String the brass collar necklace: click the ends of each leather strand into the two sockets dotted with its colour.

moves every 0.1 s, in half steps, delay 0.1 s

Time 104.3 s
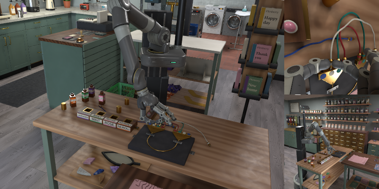C525 R527675541543588481581453464003t500485658i530594676m500511660r470594676e470533603

R494500487
R494500487
R494500487
R493500483
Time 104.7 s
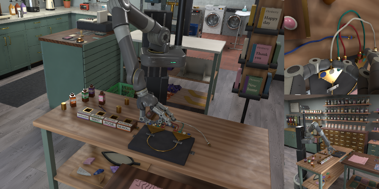C525 R527675540543588481581453464003t500485658i530594676m500511660r470594676e470533603

R492500479t500515491m500473479
R499502498500500500500t500516489m500474482
hold
hold
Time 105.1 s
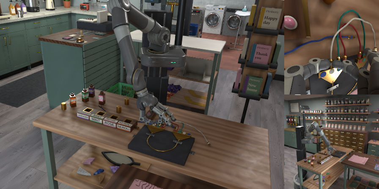C525 R527675540543588481581453464003t500485658i530594676m500511660r470594676e470533603

R499500498
hold
hold
R501500502
R504500505
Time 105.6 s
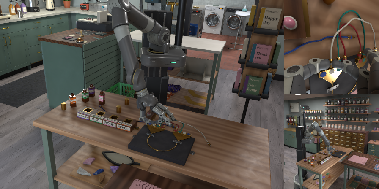C525 R527675540543588481581453464003t500485658i530594676m500511660r470594676e470533603

R503500503
R501500502500500500500
hold
hold
Rt500509495m500486491
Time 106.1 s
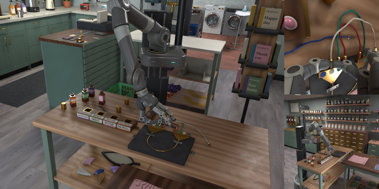C525 R527675540543588481581453464003t500485658i530594676m500511661r470594676e470533603

Rt500499500m500499500
Rt500498500m500501500
Rt500497500m500503500
Rt500496500m500504500
Rt500494500i500509496m500508500r500509496
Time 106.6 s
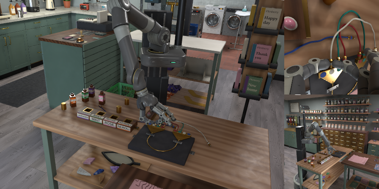C525 R527675540543588481581453464005t500483658i530594676m500512661r470594676e470533603

Rt500497500i500519490m500506500r500519490
Ri500520489r500520489
Ri500516489r500517488
Ri500511492m500500499r500512490
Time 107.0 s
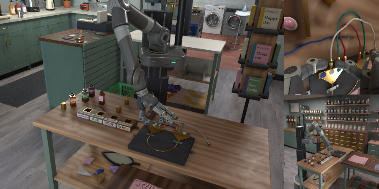C525 R527675540543588481581453464016t500479658i530610669m500518661r470610668e470533603

R498496501i500505496r500509492
R496490501r500507495
R492482502t500495500i500505496m500505500
R493474504501502502500i500505495
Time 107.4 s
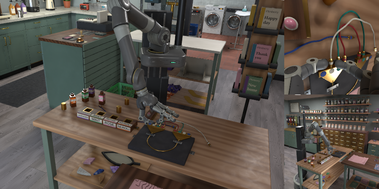C525 R526674540543588481581453464016t500479658i530619662m500518660r470623658e470532604

R500468500501510504500t500496500i500505496
R517464493504524505500i500505496
R530468487507532509500
R539482485507536510500i500502498
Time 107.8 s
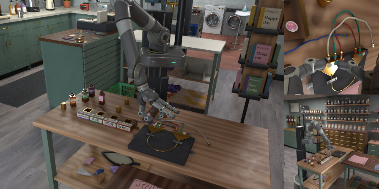C525 R527668540539589478578455456025t500475658i530623659m500523660r470624657e475524606

R544492479507538509500e599462468
R544496479506538507500e598470470
R542496480504538507500e601476474
R545498481504538505500
